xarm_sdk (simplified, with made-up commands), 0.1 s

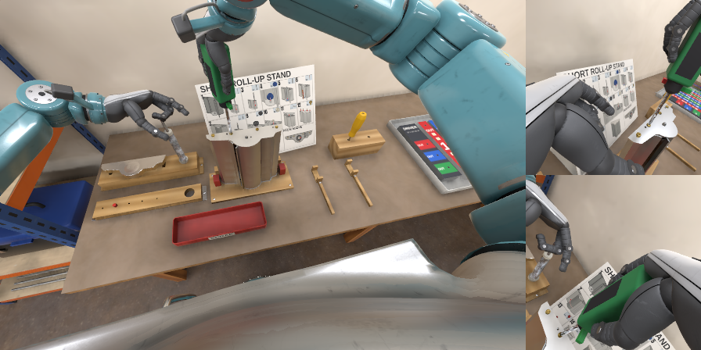R 513 -22 395, 4 1 -100, 94 33 4, 36, tips 15 20 124, 24 71 125, 6 71 125. L 526 107 298, -46 -73 -50, -85 53 0, 50, tips 15 -2 124, 15 -91 126, 6 -43 74. Base. Camera 118 -17 625, 53 -13 -84, -24 -97 0
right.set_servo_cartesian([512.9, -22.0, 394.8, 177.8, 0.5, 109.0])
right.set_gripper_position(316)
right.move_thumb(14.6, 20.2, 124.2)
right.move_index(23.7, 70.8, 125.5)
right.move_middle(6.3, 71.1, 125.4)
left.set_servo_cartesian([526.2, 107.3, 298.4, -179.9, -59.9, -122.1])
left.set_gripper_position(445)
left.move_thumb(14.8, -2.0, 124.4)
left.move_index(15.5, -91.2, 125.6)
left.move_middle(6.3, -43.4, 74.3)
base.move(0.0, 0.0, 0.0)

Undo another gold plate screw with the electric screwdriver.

right.set_servo_cartesian([512.9, -22.2, 385.8, 178.1, 0.9, 109.0])
right.set_gripper_position(184)
right.move_thumb(15.3, 51.3, 115.1)
right.move_index(22.0, 54.1, 121.3)
right.move_middle(5.4, 55.5, 119.9)
left.set_servo_cartesian([526.3, 107.2, 298.1, -179.9, -60.0, -122.1])
left.set_gripper_position(443)
left.move_thumb(15.4, -2.7, 124.5)
left.move_index(15.5, -90.6, 124.8)
left.move_middle(6.3, -43.4, 74.4)
base.move(0.1, 0.0, 0.0)
